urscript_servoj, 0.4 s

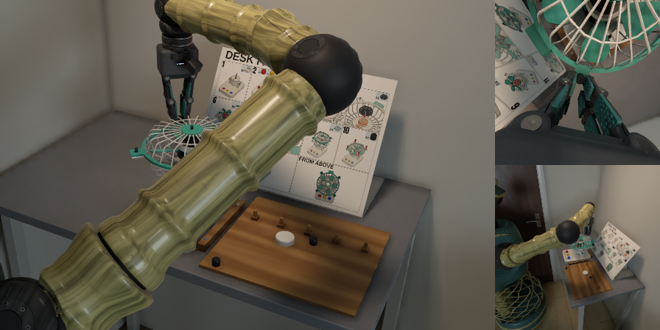R joints 129 36 63 96 -60 -86 17, 747 -152 992, 0 0 -100, -56 83 0, 15. Torso joints 428. Camera -397 -619 1543, 84 22 -49, 28 -96 4
servoj([2.2559, 0.6369, 1.0983, 1.6774, -1.0425, -1.5004, 0.2982])
rq_move(222)
set_torso([0.428])

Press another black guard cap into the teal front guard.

servoj([2.2580, 0.6381, 1.0990, 1.6766, -1.0405, -1.5033, 0.2967])
rq_move(187)
